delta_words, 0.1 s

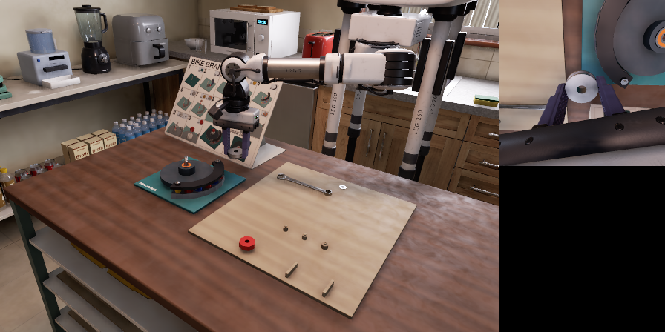R -25 421 886, 0 100 0, -93 0 37, 42. Base. Camera 536, 1 46 89, 100 -2 0

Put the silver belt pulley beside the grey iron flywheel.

R left 62 away 10 tipaway 0 close 10 B500500500
